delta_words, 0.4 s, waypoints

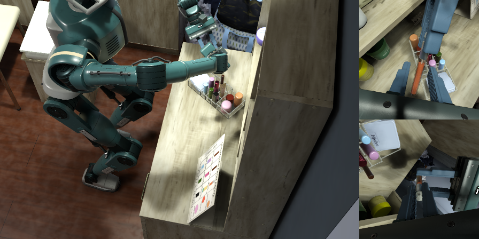R 135 1512 1192, -3 70 72, -68 -54 50, 11. L 134 1542 1232, 43 66 -62, -90 30 -32, 32. Base. Camera 1722, 1 86 52, 100 -1 0

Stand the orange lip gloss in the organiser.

R right 7 up 25 near 6 tipnear 9 ccw 7 tipright 6 close 11 L left 17 up 26 away 24 B500500500
